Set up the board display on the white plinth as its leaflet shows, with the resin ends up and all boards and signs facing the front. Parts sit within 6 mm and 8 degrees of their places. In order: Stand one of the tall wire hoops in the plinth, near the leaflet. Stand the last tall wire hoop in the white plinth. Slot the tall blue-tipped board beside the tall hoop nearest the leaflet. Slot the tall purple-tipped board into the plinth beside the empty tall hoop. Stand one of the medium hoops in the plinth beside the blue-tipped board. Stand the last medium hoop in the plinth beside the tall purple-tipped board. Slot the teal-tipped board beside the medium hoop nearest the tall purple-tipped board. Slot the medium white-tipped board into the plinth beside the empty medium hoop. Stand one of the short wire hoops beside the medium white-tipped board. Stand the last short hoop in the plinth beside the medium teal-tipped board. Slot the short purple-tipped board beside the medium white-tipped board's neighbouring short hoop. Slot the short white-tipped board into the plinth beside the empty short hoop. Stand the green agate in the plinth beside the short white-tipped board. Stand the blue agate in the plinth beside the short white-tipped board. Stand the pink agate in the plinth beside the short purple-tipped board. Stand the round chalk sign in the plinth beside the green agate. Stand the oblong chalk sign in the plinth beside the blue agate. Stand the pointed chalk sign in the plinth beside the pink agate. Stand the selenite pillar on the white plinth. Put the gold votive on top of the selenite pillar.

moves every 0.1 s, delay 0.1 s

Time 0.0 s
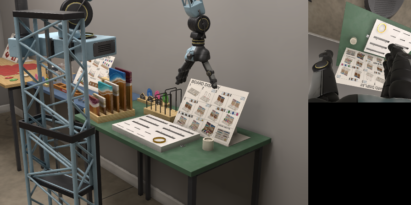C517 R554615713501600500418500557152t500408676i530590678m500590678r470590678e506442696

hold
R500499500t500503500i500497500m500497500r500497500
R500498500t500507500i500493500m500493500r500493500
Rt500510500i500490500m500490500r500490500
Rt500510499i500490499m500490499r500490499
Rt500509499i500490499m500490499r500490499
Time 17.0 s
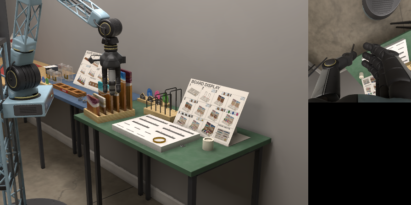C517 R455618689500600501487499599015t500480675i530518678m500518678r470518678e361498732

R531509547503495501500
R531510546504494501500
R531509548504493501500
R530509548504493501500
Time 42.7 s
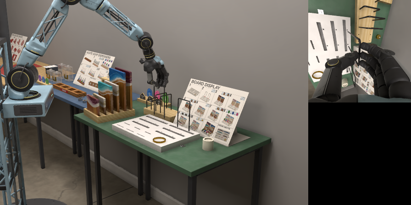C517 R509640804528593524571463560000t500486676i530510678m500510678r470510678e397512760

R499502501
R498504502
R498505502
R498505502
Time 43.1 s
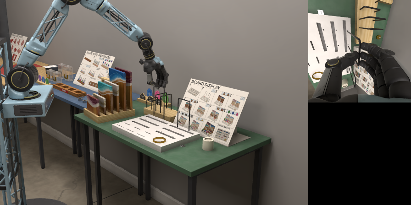C517 R508642805528593524571463560000t500486676i530510678m500510678r470510678e397512760

R498505502
R498505502
R498505501
R499505500
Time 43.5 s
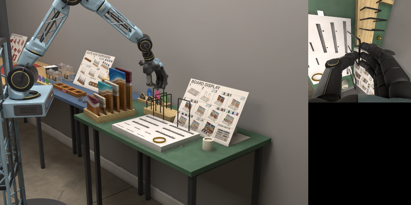C517 R508644805528593524571463560000t500486676i530510678m500510678r470510678e398513761

R500505500
R500505500
R500505499
R500505499
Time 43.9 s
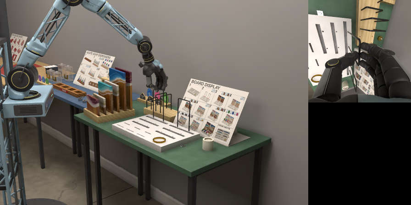C517 R508646806528593524571463560000t500486676i530510678m500510678r470510678e399514761

R500505500
R500505500
R499505500
R499506500
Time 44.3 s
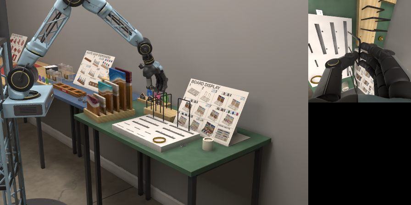C517 R508649805528593524571463560000t500486676i530510678m500510678r470510678e401514761

R500506500
R500506500
R500505500
R499503500
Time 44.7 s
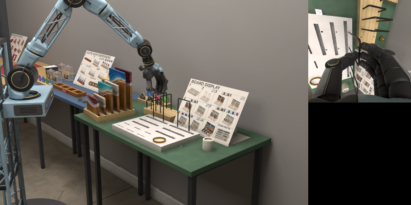C517 R508651805528593524571463560000t500487676i530510678m500510678r470510678e402515761

R500499500
R500499500
hold
hold
hold
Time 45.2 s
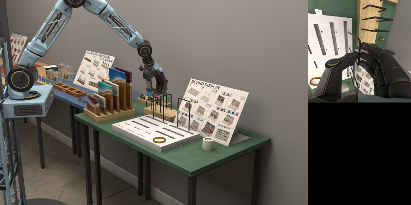C517 R508651805528593524571463560001t500486676i530510678m500510678r470510678e402515761

hold
Rt500515493i500492496m500491496r500492496
Rt500505498i500497499m500497499r500497499
Rt500499500i500501500m500501500r500501500
hold
Ri500501500m500501500r500501500
Rt500500499i500501500m500501500r500501500
Rt500497500i500503500m500503500r500503500
Rt500493500i500507500m500508500r500506500
Ri500506500m500506500
Rt500497500r500504500
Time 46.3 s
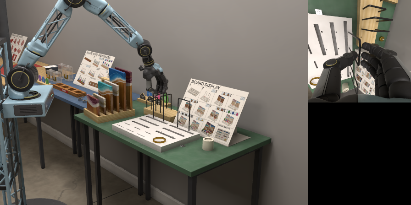C517 R508651805528593524571463560013t500481676i530516678m500516679r470516678e402515761

R499499499t500501500i500501500r500501500
R498493498t500498500i500503500m500503499r500504500
R495485496t500496500i500504500m500504499r500505500
R492478496t500496500i500504500r500504500
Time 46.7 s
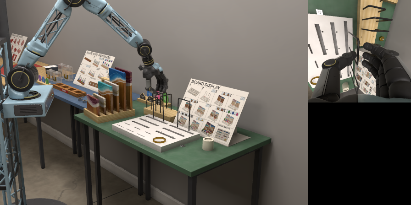C517 R507649805528593524571463560018t500478676i530519678m500519678r470519678e401515761

R489475498
R485475504500501501500
R480476511
R472478520500501502500
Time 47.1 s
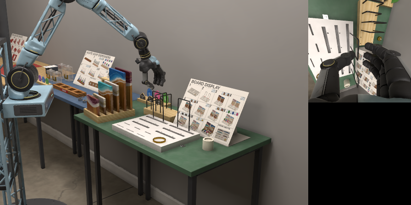C517 R502639805528593524572463559024t500475676i530522678m500522678r470522678e393510760

R467479526500502503500
R464479530499502503500
R462481533499502503500
R462482534500502504500
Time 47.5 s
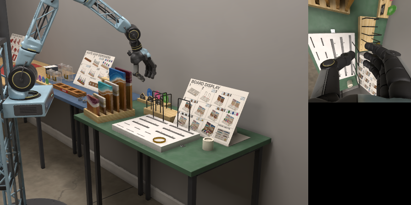C517 R488631817526594523574466558024t500475676i530522678m500522678r470522678e381504764

R461484535500502504500
R462485535500502504500
R461486536500502504500
R461488536500502504500
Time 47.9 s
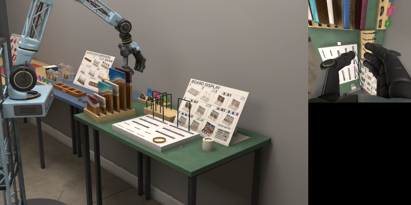C517 R471624831522595522578469555024t500475676i530522678m500522678r470522678e370500767

R461490537500502504500
R462493537500502503500
R463497535500501503500
R467501530500501503500
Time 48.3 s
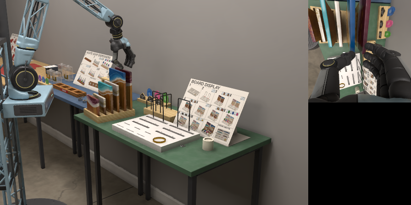C517 R455620847519596521581473552024t500475676i530522678m500522678r470522678e363498770

R473503526
R480506519
R486508512
R492508506
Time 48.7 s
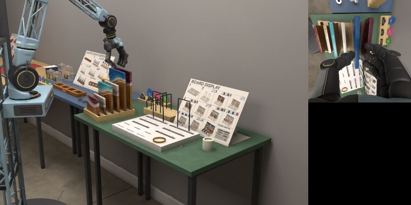C517 R444622857517596521582474552024t500475676i530522678m500522678r470522678e360498773

R497506502
R500504501
hold
hold
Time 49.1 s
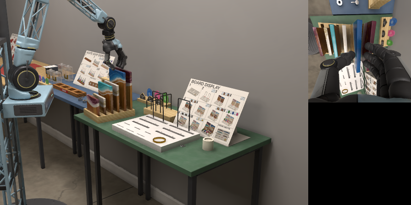C517 R443625858517596521582475552024t500475676i530522678m500522678r470522678e361498774

hold
R500506501
R500514503
R500518503
R500516501
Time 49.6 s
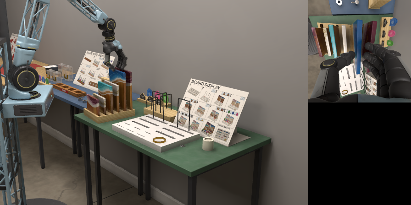C517 R443627859517596521582475552024t500475676i530522678m500522678r470522678e363499775

R500512499
R500508499
hold
hold
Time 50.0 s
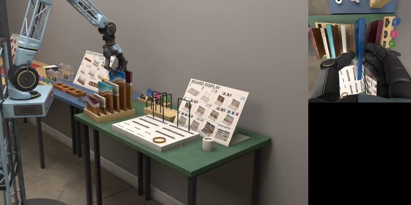C517 R443633859516596521582475552024t500475676i530522678m500522678r470522678e365500777

hold
R500501500t500504500i500496500m500497500r500497500
R499502500t500505500i500494500m500496500r500495500
Rt500505500m500496500
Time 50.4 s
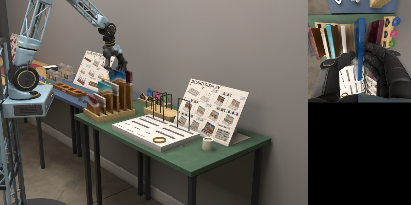C517 R443633859517596521582474552021t500477676i530521678m500521678r470521678e365500777

Rt500505500i500494500m500496500r500495500
Rt500505500i500494500m500496500r500495500
Rt500501500i500499500m500496501r500495500
Rt500500499i500500499m500499500r500500499
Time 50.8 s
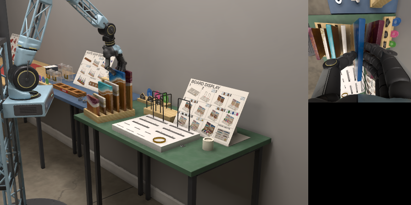C517 R443633859517596521582474552013t500480677i530516679m500517678r470516679e365500777

Rt500509496i500494497m500497498r500496498
Rt500518493i500490496m500494497r500493497
Rt500523490i500487495m500490496r500489496
hold
Rt500520491r500489496
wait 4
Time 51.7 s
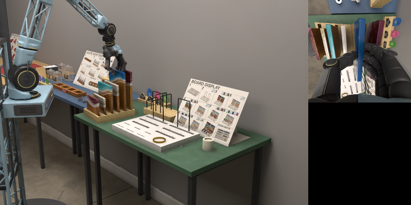C517 R443633859516596521582475552010t500482676i530515678m500516678r470515678e365500777

R500499499500500500500
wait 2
R501490500
R501480500
R500472500
R499469498
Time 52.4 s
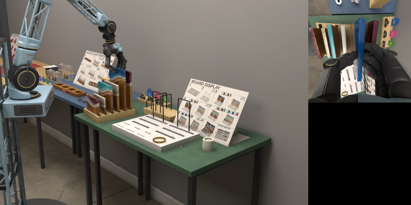C517 R443629859516596521582475552010t500482676i530515678m500516678r470515678e364500776

R503473495
R507478490
R512486482
R518490474
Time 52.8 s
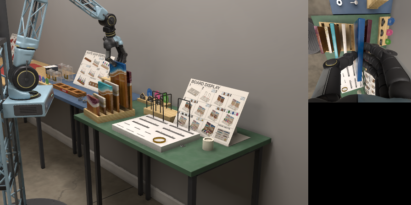C517 R445619856516596521582475552010t500482676i530515678m500515678r470515678e359498772

R524493465500499500500
R529496458
R531498454500498500500
R532498453
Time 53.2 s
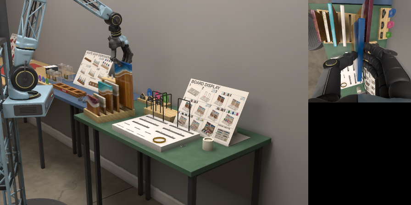C517 R455617841516596521581475553010t500482676i530515678m500515678r470515678e360497768

R534498453500499500500
R536498454499499500500
R537499456499498500500
R538500457
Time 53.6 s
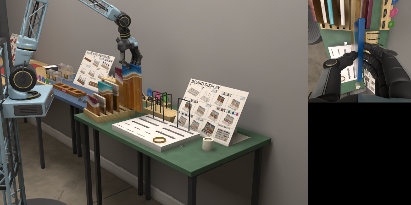C517 R470617821515597521580475555010t500482676i530515678m500515678r470515678e364498765

R539500457500499500500
R540499459500499500500
R541499460500498499500
R541500460
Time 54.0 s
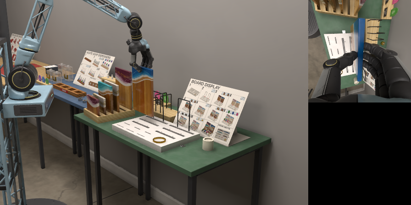C517 R487617804514597522579476557010t500482676i530515678m500515678r470515678e374501761

R542500459500499499500
R542500460500499500500
R541500460500498500500
R541501460
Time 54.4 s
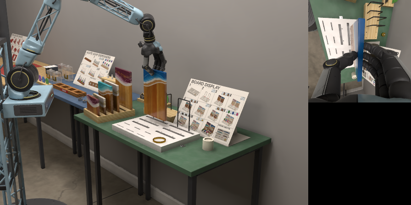C517 R504618787514597522577476559010t500482676i530515678m500515678r470515678e387506757

R542501461500499499500i500489497m500490496r500489496
R543501463500499499500
R541501466
R538502470
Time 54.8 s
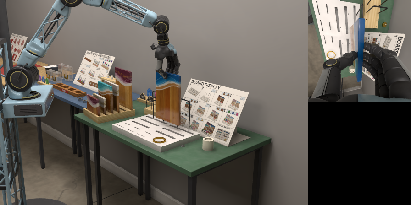C517 R522619771513597522576476560010t500482676i530515679m500515678r470515678e401515751

R532503477
R525504483500500499500
R516504490
R509504494
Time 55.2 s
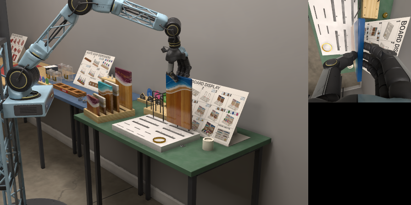C517 R535621761513597522576476560010t500482676i530515679m500515678r470515678e413524747

R504503498
R501502499
hold
hold
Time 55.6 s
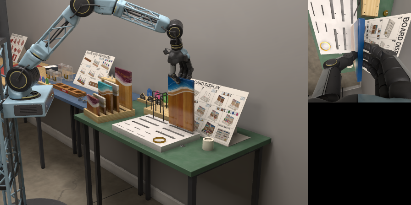C517 R536623761514597522576475560010t500482676i530515679m500515678r470515678e415526747

hold
hold
R500499501
R500501502
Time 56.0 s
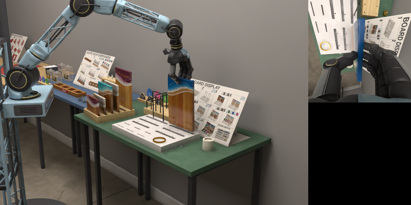C517 R536623761514597522576475560010t500482676i530515679m500515678r470515678e415526747

R500502504
R500502504
R500502503
R500503502
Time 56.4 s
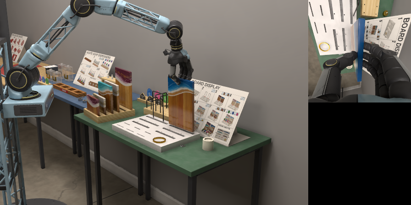C517 R537624762514597522576475560010t500482676i530515679m500515678r470515678e416526747

R500504501
R499504500
R499504500
R500504500i500488495
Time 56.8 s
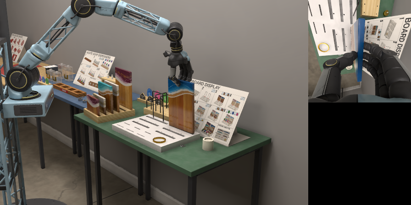C517 R537627762514597522576475560010t500482676i530515679m500515678r470515678e416527747

R501504500
R501504501499499500500
R500504501
R500504501500500501500
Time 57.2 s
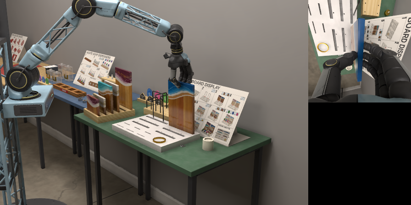C517 R537629763514597521575476561010t500482676i530515678m500515677r470515678e417528747

R501504500
R501504500
R500504501
R499503501
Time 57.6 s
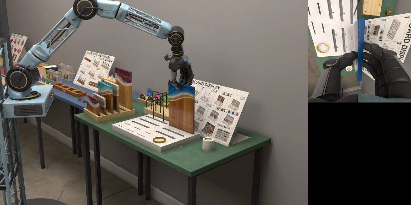C517 R538632763513597522576476561010t500482676i530515678m500515677r470515678e419529747

R500504500499500500500
R499498500500500500500
hold
hold
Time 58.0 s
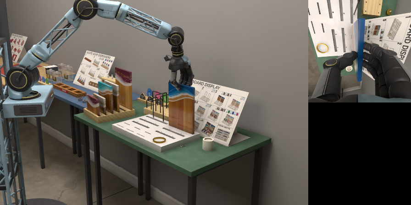C517 R538632763513597521576476561010t500482676i530515678m500515677r470515678e419529748

hold
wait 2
R500499500500500500500t500514494i500492497m500493497r500492497
Rt500504498i500498499m500498499r500498499
Rt500499500i500501500m500501500r500501500
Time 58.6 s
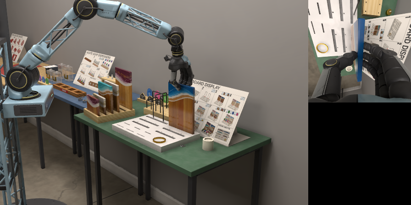C517 R538632763513597521576477561010t500482676i530515678m500515677r470515678e419529748

hold
Ri500501500m500501500r500501500
Rt500499500m500501500r500501500
Rt500497500i500503500m500503500r500503500
Rt500494500i500507499m500505500r500505500
Rt500495500i500506499
